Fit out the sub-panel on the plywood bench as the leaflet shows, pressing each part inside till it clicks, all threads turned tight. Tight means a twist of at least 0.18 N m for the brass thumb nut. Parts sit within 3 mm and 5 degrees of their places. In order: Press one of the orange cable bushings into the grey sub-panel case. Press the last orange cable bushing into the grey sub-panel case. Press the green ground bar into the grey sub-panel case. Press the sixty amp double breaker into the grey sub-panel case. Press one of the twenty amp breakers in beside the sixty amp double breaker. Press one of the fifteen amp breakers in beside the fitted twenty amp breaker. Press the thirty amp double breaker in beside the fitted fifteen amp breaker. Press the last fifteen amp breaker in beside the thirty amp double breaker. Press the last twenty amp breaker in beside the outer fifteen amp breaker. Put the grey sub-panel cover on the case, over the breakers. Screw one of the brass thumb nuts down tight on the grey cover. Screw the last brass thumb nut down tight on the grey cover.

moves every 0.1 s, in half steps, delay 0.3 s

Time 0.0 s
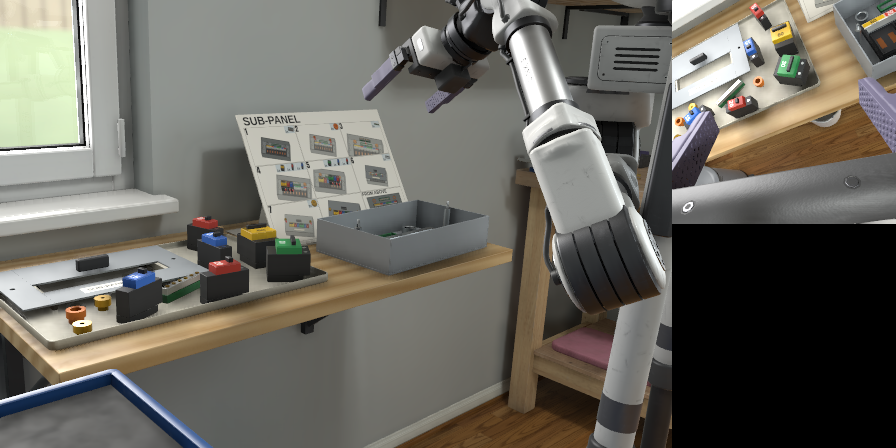C514 R523516510448560561582517554110e568547414

hold
B505500505
B518500518
B532501532
B537501537
B531501530
B516500515
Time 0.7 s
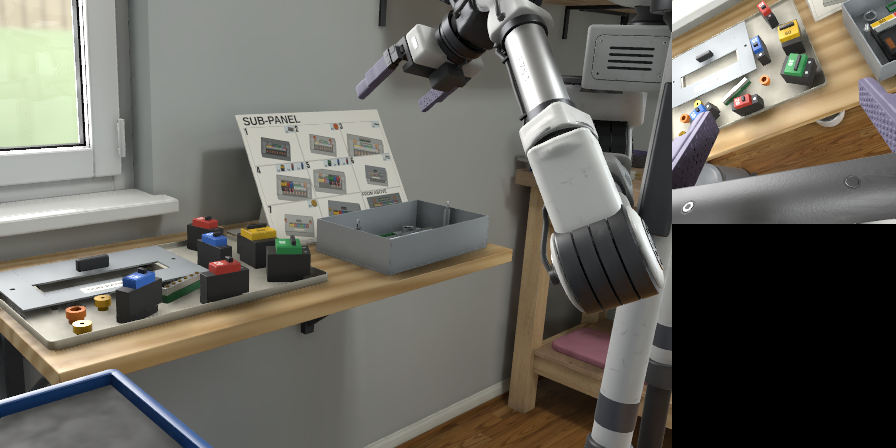C514 R518515508446560559580517557110e566547414

hold
hold
hold
hold
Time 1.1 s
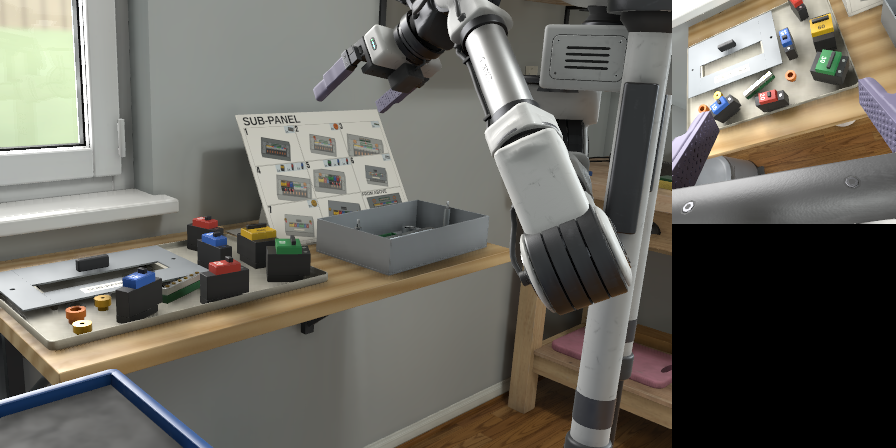C514 R505516505442560555576516563110e560547414

hold
hold
R495506503495498496500
R485516507487496491500
